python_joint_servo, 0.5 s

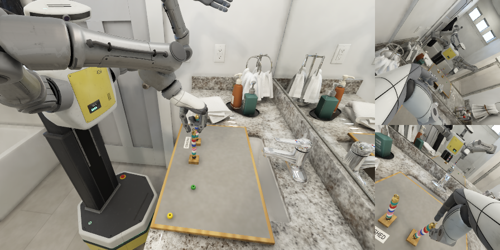R joints 115 63 -103 108 -98 56 -114, 603 -124 166, 0 -1 -100, 99 15 -1, 9, tips 16 33 134, 17 68 136, 7 47 80, -11 44 71. L joints 74 57 -2 119 68 -99 136, 609 229 551, 50 -85 -19, -77 -53 35, 104, tips 9 10 133, 25 -112 135, 7 -113 135, -11 -113 131. Torso joints 677. Base. Camera 716 -609 512, -23 80 -55, 97 26 -2
right.servo_j([2.009, 1.093, -1.793, 1.882, -1.709, 0.969, -1.997])
right.gripper.move(0.009)
right.move_thumb(0.016, 0.033, 0.134)
right.move_index(0.017, 0.068, 0.136)
right.move_middle(0.007, 0.047, 0.080)
right.move_ring(-0.011, 0.044, 0.071)
left.servo_j([1.291, 0.993, -0.038, 2.069, 1.185, -1.728, 2.379])
left.gripper.move(0.104)
left.move_thumb(0.009, 0.010, 0.133)
left.move_index(0.025, -0.112, 0.135)
left.move_middle(0.007, -0.113, 0.135)
left.move_ring(-0.011, -0.113, 0.131)
torso.move(0.677)
base.move(0.000, 0.000, 0.000)

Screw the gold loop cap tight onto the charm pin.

right.servo_j([1.889, 1.179, -1.726, 1.832, -1.513, 0.782, -2.564])
right.gripper.move(0.000)
right.move_thumb(0.017, 0.041, 0.134)
right.move_index(0.018, 0.058, 0.136)
right.move_middle(0.007, 0.047, 0.079)
left.servo_j([1.292, 0.993, -0.039, 2.070, 1.184, -1.729, 2.380])
